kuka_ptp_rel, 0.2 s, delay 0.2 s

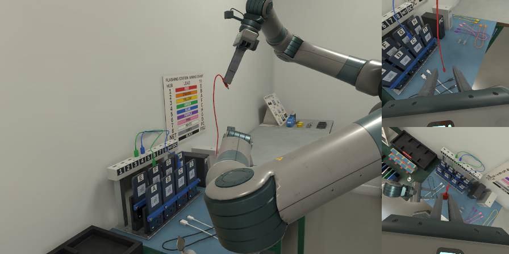R joints 111 21 -72 101 -86 96 -126, 590 4 515, 37 21 -91, 49 -87 0, 16. L joints 68 52 -81 126 -124 49 -155, 580 95 176, 41 -57 -71, -81 -59 0, 46. Torso joints 702. Base. Camera 221 917 566, 49 -85 -21, -87 -49 -5

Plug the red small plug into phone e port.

R: GRIP(0.0)
